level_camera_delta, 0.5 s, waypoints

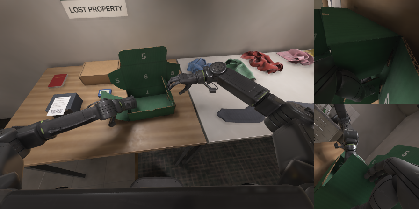R 90 429 406, -54 84 -2, -84 -54 -4, 58, tips 12 4 105, 17 73 106, 3 76 105, -10 75 102, -23 76 91. L -152 524 395, -26 68 69, -96 -12 -24, 0, tips 13 -33 104, 17 -44 105, 3 -42 105, -11 -41 101, -23 -40 91. Base. Head -1 53. Camera 553, 0 80 60, 100 0 0

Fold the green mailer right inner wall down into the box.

R467533497500488499505t500498500i500505499m500501500r500502500l500502499 L499502501500500500501t502479490i500509496m501506496r500501500l500500500 B500500500
